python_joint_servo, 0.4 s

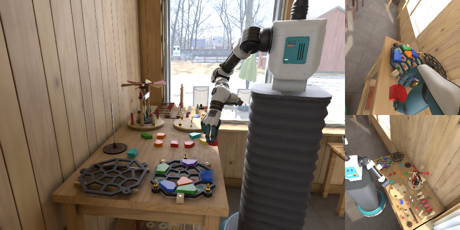R joints -52 31 138 -6 -52 42, 209 -301 94, 0 0 -100, 99 -16 0, 35, tips 15 19 124, 24 70 126, 7 69 125, -10 42 56, -22 42 51. Torso joints 461. Base. Camera 1131 -130 489, -89 -36 -29, -37 93 0
arm.servo_j([-0.910, 0.538, 2.404, -0.099, -0.905, 0.729])
arm.gripper.move(0.035)
arm.move_thumb(0.015, 0.019, 0.124)
arm.move_index(0.024, 0.070, 0.126)
arm.move_middle(0.007, 0.069, 0.125)
arm.move_ring(-0.010, 0.042, 0.056)
arm.move_little(-0.022, 0.042, 0.051)
torso.move(0.461)
base.move(0.000, 0.000, 0.000)

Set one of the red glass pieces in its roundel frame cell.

arm.servo_j([-0.870, 0.914, 2.295, 0.156, -0.693, 0.670])
arm.gripper.move(0.021)
arm.move_thumb(0.016, 0.035, 0.122)
arm.move_index(0.023, 0.061, 0.124)
arm.move_middle(0.006, 0.063, 0.123)
arm.move_little(-0.021, 0.042, 0.051)
